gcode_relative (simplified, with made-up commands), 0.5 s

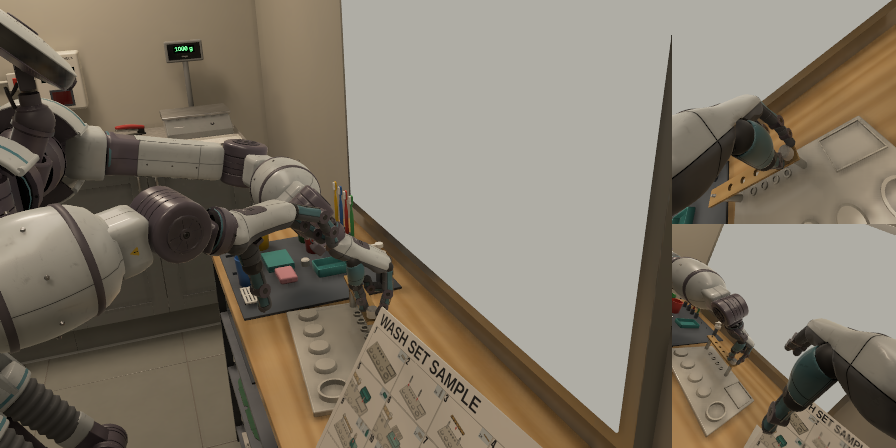R 568 -373 349, 39 25 -88, 75 46 47, 119, tips 21 -14 152, 30 130 154, 6 130 155. L 746 -121 119, 1 0 -100, -100 -2 -1, 0, tips 5 -46 153, 38 -71 155, 9 -55 87. Base. Camera 488 -1261 762, 16 92 -36, 98 -19 -5

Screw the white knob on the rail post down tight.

T2 G91 G1 X0.0 Y0.0 Z0.0 A0.0 B0.0 C0.0 S14.6
T2 M100 (thumb) 15.7 12.4 0.0
T2 M100 (index) -14.6 -10.9 -0.2
